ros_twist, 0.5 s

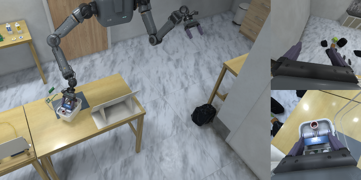R 386 -585 929, 42 -46 -78, -74 -68 0, 78. L 573 443 1502, 86 8 -50, 9 -100 0, 94. Base. Camera 1688 -587 2465, -60 30 -74, 41 91 3

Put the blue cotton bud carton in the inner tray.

right_twist: {linear: {x: 0.001, y: 0.000, z: -0.022}, angular: {x: 0.00, y: 0.00, z: 0.00}}
right_gripper: {position: 0.075}
left_twist: {linear: {x: 0.000, y: 0.000, z: 0.000}, angular: {x: 0.00, y: 0.00, z: 0.00}}
left_gripper: {position: 0.094}
cmd_vel: {linear: {x: 0.000, y: 0.000}, angular: {z: 0.000}}
